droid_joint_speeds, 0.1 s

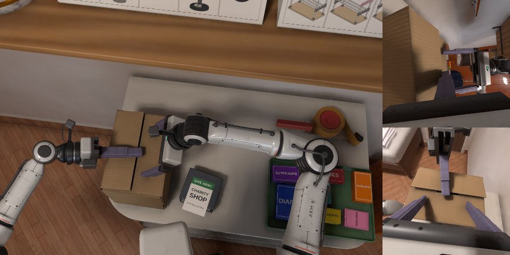R joints 99 30 -89 101 100 -62 -3, 480 29 220, 15 52 -84, 96 -29 0, 128. L joints 69 51 -71 89 145 -61 13, 483 64 227, -7 -95 -30, -2 -30 95, 0. Torso joints 304. Base. Camera 124 -26 1239, 37 -8 -92, -19 -98 1

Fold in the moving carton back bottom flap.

[0.18, 0.20, 0.04, 0.12, 0.10, -0.20, 0.33, 0.00, -0.15, -0.03, 0.08, 0.00, -0.09, 0.02, -0.04, 1.00, 0.002, 0.000, 0.000, 0.00]
